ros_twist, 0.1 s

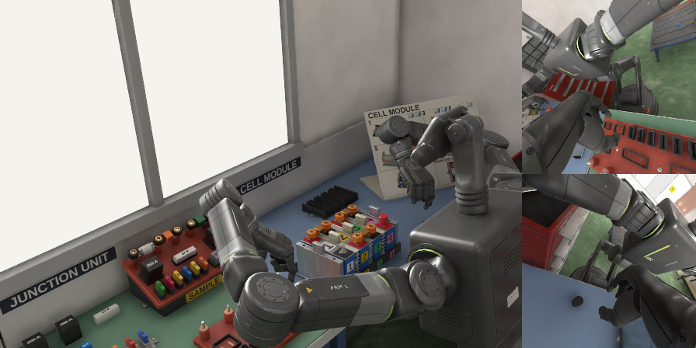R 328 -248 955, 0 1 -100, -96 27 0, 17, tips 14 24 124, 15 70 125, 6 43 74, -10 40 66, -21 39 60. L 329 334 1004, 0 0 -100, 76 65 0, 20, tips 15 -22 124, 15 -71 126, 7 -43 74, -10 -40 66, -22 -39 59. Base. Camera -412 1020 1724, 68 -61 -41, -69 -72 -8

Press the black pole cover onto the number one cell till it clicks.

right_twist: {linear: {x: -0.004, y: -0.066, z: -0.064}, angular: {x: 0.03, y: 0.03, z: 0.71}}
right_gripper: {position: 0.017}
right_thumb: {thumb_x: 0.000, thumb_y: 0.000, thumb_z: 0.000}
right_index: {index_x: 0.000, index_y: 0.000, index_z: 0.000}
right_middle: {middle_x: 0.000, middle_y: 0.000, middle_z: 0.000}
right_ring: {ring_x: 0.000, ring_y: 0.000, ring_z: 0.000}
right_little: {little_x: 0.000, little_y: 0.000, little_z: 0.000}
left_twist: {linear: {x: 0.000, y: 0.000, z: 0.000}, angular: {x: 0.00, y: 0.00, z: 0.00}}
left_gripper: {position: 0.020}
left_thumb: {thumb_x: 0.000, thumb_y: 0.000, thumb_z: 0.000}
left_index: {index_x: 0.000, index_y: 0.000, index_z: 0.000}
left_middle: {middle_x: 0.000, middle_y: 0.000, middle_z: 0.000}
left_ring: {ring_x: 0.000, ring_y: 0.000, ring_z: 0.000}
left_little: {little_x: 0.000, little_y: 0.000, little_z: 0.000}
cmd_vel: {linear: {x: 0.000, y: 0.000}, angular: {z: 0.00}}
